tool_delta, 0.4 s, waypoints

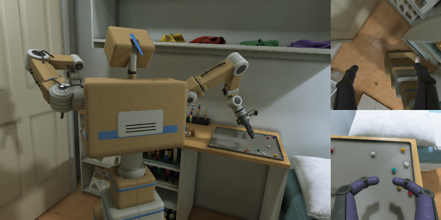R 532 450 1218, 53 83 -19, -33 0 -94, 27, tips 0 -22 131, 0 21 131. L -494 385 1252, 0 100 0, 91 0 41, 126, tips 0 75 146, 0 -74 147. Base. Camera 521, 1 25 97, 100 -5 0

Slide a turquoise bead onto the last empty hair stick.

R505527544488500517501i500500500 L500500500500500500500 B500500500
